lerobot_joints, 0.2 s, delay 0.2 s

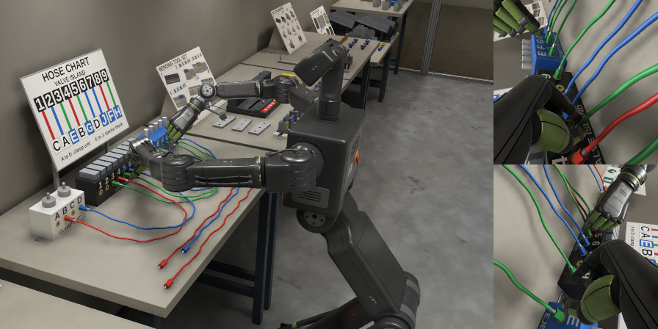R joints 90 46 -94 73 119 -47 -85, 630 -210 951, 50 0 -86, 0 100 0, 14, tips 15 27 124, 15 67 125, 7 43 74, -10 40 66, -22 39 59. L joints 83 19 -94 62 103 -33 -67, 666 8 900, 56 -3 -83, 0 100 -3, 0, tips 13 -37 124, 17 -53 126, 6 -43 68, -9 -40 60, -21 -40 54. Torso joints 391. Base. Camera -299 1544 1804, 31 -85 -43, -93 -36 5
{"right_j1.pos": 90.1, "right_j2.pos": 45.6, "right_j3.pos": -94.2, "right_j4.pos": 73.3, "right_j5.pos": 119.3, "right_j6.pos": -47.2, "right_j7.pos": -85.0, "right_grip.pos": 14, "right_thumb_x.pos": 15.0, "right_thumb_y.pos": 26.6, "right_thumb_z.pos": 124.5, "right_index_x.pos": 14.8, "right_index_y.pos": 66.9, "right_index_z.pos": 125.0, "right_middle_x.pos": 6.6, "right_middle_y.pos": 43.3, "right_middle_z.pos": 74.0, "right_ring_x.pos": -9.8, "right_ring_y.pos": 40.2, "right_ring_z.pos": 66.2, "right_little_x.pos": -21.5, "right_little_y.pos": 39.3, "right_little_z.pos": 59.2, "left_j1.pos": 83.5, "left_j2.pos": 18.9, "left_j3.pos": -94.3, "left_j4.pos": 61.9, "left_j5.pos": 102.9, "left_j6.pos": -32.7, "left_j7.pos": -66.8, "left_grip.pos": 0, "left_thumb_x.pos": 12.8, "left_thumb_y.pos": -36.8, "left_thumb_z.pos": 124.1, "left_index_x.pos": 16.8, "left_index_y.pos": -53.3, "left_index_z.pos": 125.5, "left_middle_x.pos": 6.4, "left_middle_y.pos": -43.3, "left_middle_z.pos": 67.7, "left_ring_x.pos": -9.5, "left_ring_y.pos": -40.1, "left_ring_z.pos": 59.8, "left_little_x.pos": -20.6, "left_little_y.pos": -39.7, "left_little_z.pos": 54.1, "t1.pos": 390.8, "forward.pos": 0.0, "left.pos": 0.0, "turn_left.pos": 0.0}

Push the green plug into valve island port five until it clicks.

{"right_j1.pos": 89.9, "right_j2.pos": 45.1, "right_j3.pos": -94.0, "right_j4.pos": 72.4, "right_j5.pos": 119.6, "right_j6.pos": -47.4, "right_j7.pos": -85.5, "right_grip.pos": 14, "right_thumb_x.pos": 15.1, "right_thumb_y.pos": 26.4, "right_thumb_z.pos": 124.5, "right_index_x.pos": 14.5, "right_index_y.pos": 67.2, "right_index_z.pos": 125.0, "right_middle_x.pos": 6.5, "right_middle_y.pos": 43.3, "right_middle_z.pos": 74.0, "right_ring_x.pos": -9.9, "right_ring_y.pos": 40.2, "right_ring_z.pos": 65.5, "right_little_x.pos": -21.2, "right_little_y.pos": 39.2, "right_little_z.pos": 58.9, "left_j1.pos": 82.7, "left_j2.pos": 17.7, "left_j3.pos": -92.7, "left_j4.pos": 58.3, "left_j5.pos": 104.4, "left_j6.pos": -33.7, "left_j7.pos": -70.2, "left_grip.pos": 0, "left_thumb_x.pos": 18.4, "left_thumb_y.pos": -66.7, "left_thumb_z.pos": 111.1, "left_index_x.pos": 22.7, "left_index_y.pos": -24.5, "left_index_z.pos": 109.7, "left_middle_x.pos": 6.4, "left_middle_y.pos": -43.3, "left_middle_z.pos": 64.7, "left_ring_x.pos": -9.5, "left_ring_y.pos": -41.1, "left_ring_z.pos": 56.8, "left_little_x.pos": -20.6, "left_little_y.pos": -39.7, "left_little_z.pos": 52.1, "t1.pos": 390.8, "forward.pos": -0.1, "left.pos": 0.0, "turn_left.pos": 0.0}
